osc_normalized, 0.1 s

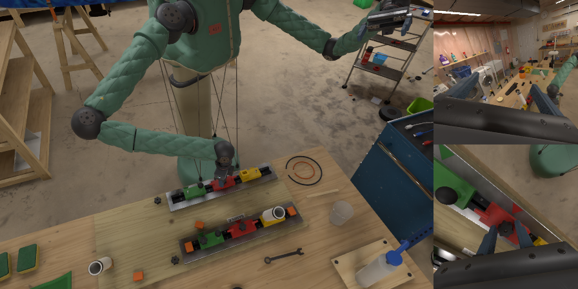R 587 -394 66, 0 0 -100, -48 88 0, 38. L 813 68 681, 26 -96 -7, -88 -21 -42, 110. Base. Camera 1075 -865 1124, -48 43 -76, 67 74 -1

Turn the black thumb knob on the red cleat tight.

[0.000, 0.000, 0.000, 0.000, 0.000, 0.000, 0.31, 0.000, 0.000, 0.000, 0.000, 0.000, 0.000, -1.00, 0.000, 0.000, 0.000]
